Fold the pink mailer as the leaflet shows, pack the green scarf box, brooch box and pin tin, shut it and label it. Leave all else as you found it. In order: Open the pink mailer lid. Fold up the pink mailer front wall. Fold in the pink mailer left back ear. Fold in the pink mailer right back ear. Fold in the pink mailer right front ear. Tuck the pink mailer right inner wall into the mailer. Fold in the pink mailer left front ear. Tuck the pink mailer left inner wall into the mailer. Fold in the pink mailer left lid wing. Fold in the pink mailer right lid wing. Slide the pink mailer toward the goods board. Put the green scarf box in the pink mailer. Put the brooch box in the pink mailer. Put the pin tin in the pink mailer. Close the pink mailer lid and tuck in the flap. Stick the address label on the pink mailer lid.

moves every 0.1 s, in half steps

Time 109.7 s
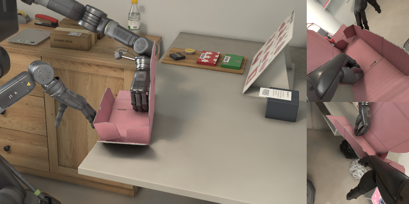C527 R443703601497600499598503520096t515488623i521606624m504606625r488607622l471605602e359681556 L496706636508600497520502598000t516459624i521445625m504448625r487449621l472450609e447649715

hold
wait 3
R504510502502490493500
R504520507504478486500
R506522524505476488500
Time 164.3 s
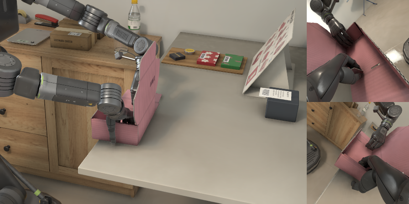C527 R479704583501600502525498597054t515520624i521586625m504592625r488600622l473586609e405634542 L496706637508600497520501598000t514460624i521447624m504448625r487448621l472449609e447648715

Rt500502500i500494500
Rt500490501i500496500m500492500r500485501
Ri499496500
Rt500497500i499499500m500499500r500498500l499499500
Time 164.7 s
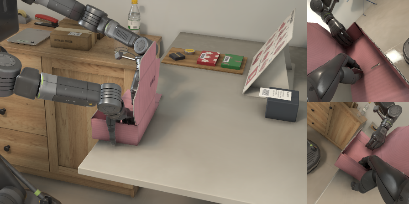C527 R479704583501600502525498597055t515515625i521584626m504585625r488589623l473585609e405634542 L496706637508600497520501598000t514460624i521447624m504448625r487448621l472449609e447648715

Ri499500500m499500500r500503499l499495500
Rt500503500m499500500r500499499
Rt500503500m500499500r500497499l500495500
Rt500503500i501500500r500496500l500495500
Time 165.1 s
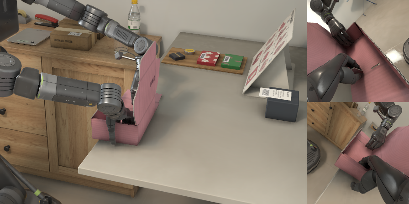C527 R479704583501600502525498597054t515517624i521586626m503586625r488589622l472580609e404634542 L496706637508600497520501598000t514460624i521447624m504448625r487448621l472449609e447648715

Ri501500500r500495500l500495500
Rt500503500i500500499l500495500
Ri499500500r500495500l500501500
Rt500502500r500495500
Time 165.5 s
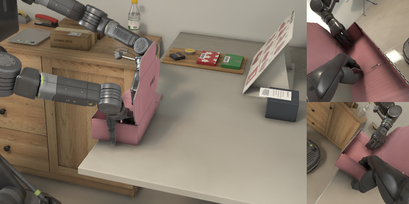C527 R479704583501600502525498597050t516521624i521586625m504586625r488583622l472578609e405634542 L496706637508600497520501598000t514460624i521447624m504448625r487448621l472449609e447648715

Rt500502500r500499500l500501500
Rt499502500r499500500
Rt499502500
Rt500502500
Rt500503500
Rr501500500
Rt500502500
Rt500502500
Rt500502500
Rt500502500
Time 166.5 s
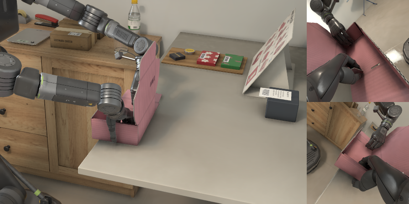C527 R479704583501600502525498597045t515526624i521586625m504586625r488584622l472578609e404634542 L496706637508600497520501598000t514460624i521447624m504448625r487448621l472449609e447648715

Rt500502500
Rt500502500
hold
Rt500502500
hold
Rt500502500
hold
Rt499502500
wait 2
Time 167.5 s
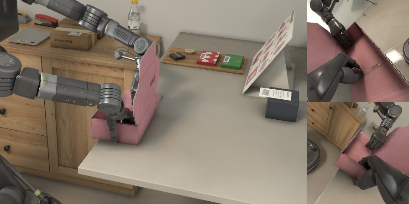C527 R479704583501600502525498597040t515531624i521586625m504586625r488584622l472578609e404634542 L496706637508600497520501598000t514460624i521447624m504448625r487448621l472449609e447648715

Rt500501500
Rt500501500
hold
Rt500501500
hold
Rt500501500
Rt501502499i500497500m500498500l500504500
Rt502516493i500489499m500494499r500497500
Rt504530485i500481498m500489498r500495500l500504500
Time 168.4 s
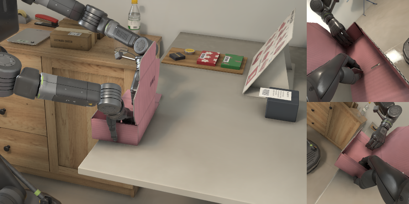C527 R479704583501600502525498597028t516539622i521582625m504583625r488583622l472582609e404634542 L496706637508600497520501598000t514460624i521447624m504448625r487448621l472449609e447648715

Rt505534481i500477497m500488498r500494499l500501500
Rt504529484r500494499l500499500
Rt504529484i499479496m500490498r500494499l500498500
Rt504529484i499479496m500490498l500498500
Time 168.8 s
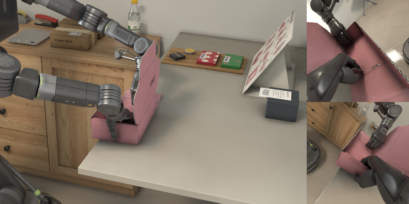C527 R478704582501600502525498597016t516544620i521576625m504577624r488577621l472581609e404634542 L496706637508600497520501598000t514460625i521447624m504448625r487448621l472449609e447648715

Rt504530483m500490498r500495500l500497500
Rt504530483i500482496r500496500
Rt504529483i500483496m500493499r500496500l500497500
R506498513t504529483i500484495m500493498r500496500
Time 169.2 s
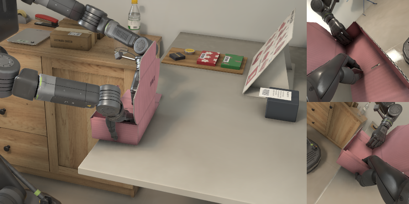C527 R478705581501600502525498597004t516549619i521568624m504570623r488572621l473578609e404634542 L496706637508600498520501598000t514460625i521447624m504448625r487448621l472449609e447648715

Ri500486496m500494499r500496500l500497500
R506498516500498500500t504528484r500496500
Rt504528483r500496499l500498500
R506496516r500496499l500497500
Rt504528482r500497499
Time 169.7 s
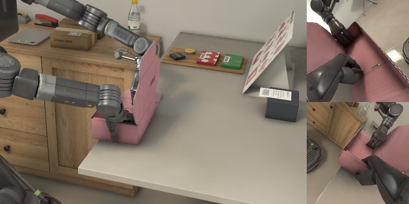C527 R478705580501600501525499597003t516550620i521568624m504569624r488569621l473574609e404634542 L496706637508600498520501598000t514460625i521447624m504448625r487448621l472449609e447648715

Ri499485495
Rl500498500
Rl500498500
Rl500498500
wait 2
R506500513 L494532508t502483493i499505498m500504498r500499500
R505504512l500501500 L494524508t501498499i500493502m499491501r500493501l498489503
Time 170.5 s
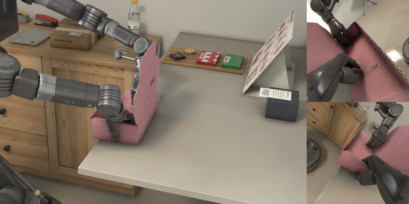C527 R478705580501600501525499597003t516550620i520568624m504569624r488569621l473571609e404634542 L496706637508600498520501598000t514460624i521447624m504448625r487447621l472449609e447648715

R505506509r500497499 L494516508t501522501i501477503m500478502r498477502l497475503
R503508506t503527483r500496499 L494508505t501535501i501466502m500467501r500467501l500463499
Rl500499500 L496508504t501539500i500465501m500471500r501474500
R500508503t503526484 Lt501535497i500467498m501479498
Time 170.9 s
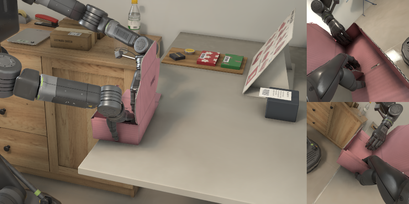C527 R479705581501600502524498597003t516551620i520569624m504570624r487570621l473572609e404634542 L496705638507600498521501598060t515492625i521420626m504415626r487416622l471413610e447648716

Rr501495499 Lt501522495i499475496m500490498r501492499l502493498
Lt500503499i500481496m500497499
Lt500493501i500492498
L497500500i500507502m500499501
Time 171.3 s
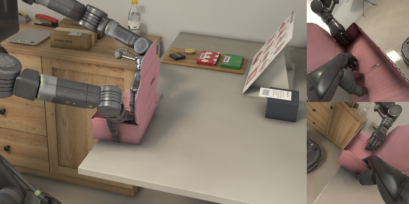C527 R479705581501600502524498597003t516551620i520569624m504570624r488570621l473571609e404634542 L496706638507600498521501598082t515503623i521399622m504412624r488410622l473408608e447648716

L500476500i500512503m500499501
Rt503524485m501494498l500501500 L503446500t500482501i500518503m500503500
L507412499t500498500i501505501m500500501e518458514
L503400500500496500500t500501500m500499500
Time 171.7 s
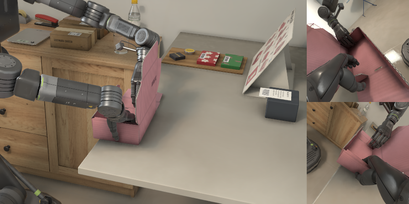C527 R479705581501600502524498597003t516551620i520569624m504570624r488570621l473572609e404634542 L496695638507600498521500598063t515491624i521413625m504412625r488410622l473408608e449645717

L486410496496480501500
Rt502523486r500494498l500499500 L467436490491460502500
L450462486489446502500
L440476481486440502500
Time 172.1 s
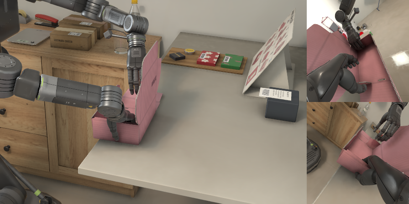C527 R479705581501600502524498597003t516551620i520569624m505570624r488570621l473571609e404634542 L490683635507600495494506600070t515495624i521411625m504410625r488410622l473408608e448641726

L436486479484438503500
L436488477484438503500
L437490468486436502500
L437492457486436502500
